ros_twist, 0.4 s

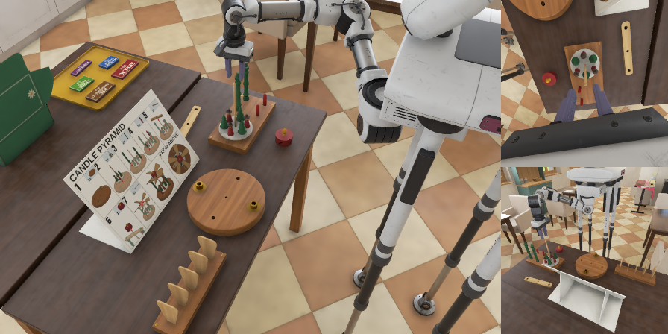R 731 -100 271, 0 1 -100, 100 10 0, 32. Base. Camera 185 992 1146, 28 -62 -73, -91 -41 0

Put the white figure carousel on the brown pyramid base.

twist: {linear: {x: 0.003, y: 0.004, z: -0.003}, angular: {x: 0.00, y: 0.01, z: -0.19}}
gripper: {position: 0.032}
cmd_vel: {linear: {x: 0.000, y: 0.000}, angular: {z: 0.000}}
